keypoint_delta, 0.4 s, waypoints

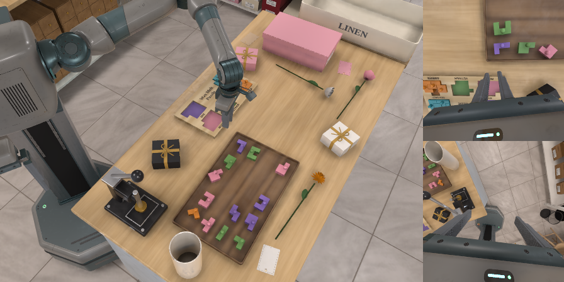R -453 740 363, 0 100 0, -89 0 -45, 128. L 58 1057 827, 0 100 1, -42 1 -91, 24. Base. Camera 1142, 0 82 57, 100 0 0

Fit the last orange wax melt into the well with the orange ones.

R500500500500500500500500500 L447500343492499503507500494 B500500500
